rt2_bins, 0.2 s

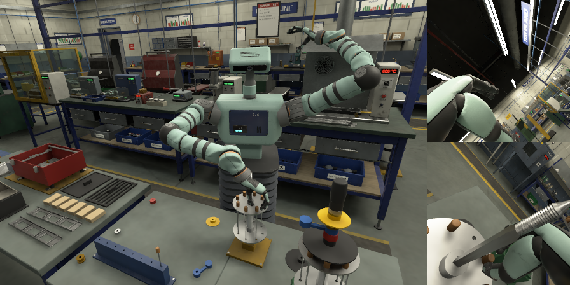R 482 57 259, 1 0 -100, 26 96 0, 23, tips 12 21 104, 20 57 105, 5 57 105. L -152 209 791, -39 -78 -50, 25 43 -87, 81, tips 13 10 103, 18 -89 104, 3 -90 105. Base. Camera 1212 62 812, -90 -19 -39, -19 98 -4

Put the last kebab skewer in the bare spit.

0 136 129 150 128 128 128 180 128 128 128 128 128 128 128 128 128 128 128 128 128 128 128 0 128 128 128 128 128 128 128 128 128 128 128 128
